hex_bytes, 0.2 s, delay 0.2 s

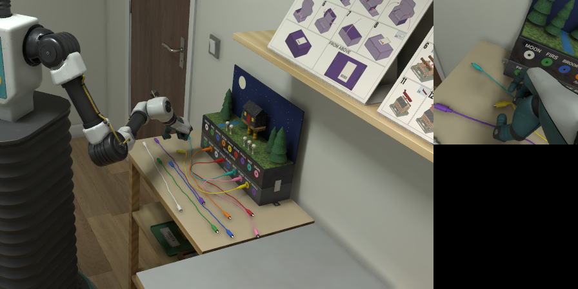R -80 994 1885, -15 94 30, 90 0 44, 27, tips 16 18 107, 16 77 108, 7 43 75, -10 40 66, -21 39 59. Base. Camera 1067, 4 47 88, 100 -8 0

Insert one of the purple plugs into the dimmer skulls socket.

8BE7A086780383E7EBDAE7FB80B800800800800800800800800800800800800800800800800
